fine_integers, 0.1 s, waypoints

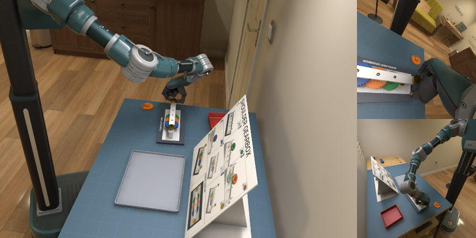R 501 -145 62, -1 0 -100, -75 66 0, 11, tips 17 27 106, 18 63 107, 7 43 74, -10 40 66, -21 39 59. Base. Camera 85 -1275 801, 30 77 -57, 94 -32 7
50059,-14485,6211,12936,-28560,-30,1061,1712,2729,10590,1780,6272,10732,663,4309,7385,-980,4010,6552,-2139,3893,5935,0,0,0

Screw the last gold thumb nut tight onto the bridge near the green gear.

50156,-14620,6138,7463,-30494,-30,0,1799,3764,10308,1916,5343,10381,666,4316,6829,-975,4005,6041,-2024,3893,5592,1,1,-1
